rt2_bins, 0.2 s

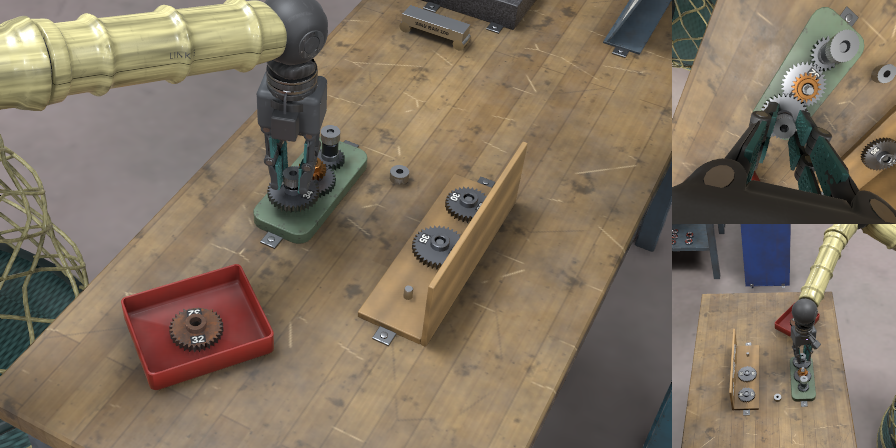R 739 80 87, 0 0 -100, 95 30 0, 25. Base. Camera 1271 -795 1042, -33 61 -72, 87 49 2

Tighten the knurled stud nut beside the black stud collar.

0 128 128 128 128 127 45 221 128 128 128
